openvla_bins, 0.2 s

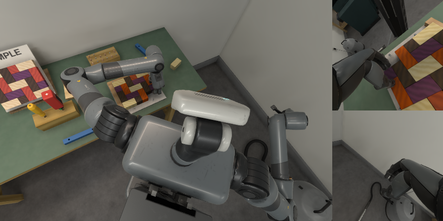R 589 50 904, -7 38 92, 82 -50 27, 33, tips 17 22 123, 26 72 124, 6 71 125, -13 40 67. L -77 -139 979, -26 10 96, -42 -91 -2, 41, tips 16 -18 124, 26 -75 125, 6 -75 124, -13 -40 67. Base. Camera 905, 10 -40 -91

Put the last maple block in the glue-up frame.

128 128 128 128 128 128 87 128 128 128 128 128 128 128 128 128 128 128 128 128 127 124 128 128 128 108 128 128 128 128 128 128 128 128 128 128 128 128 128 128 128
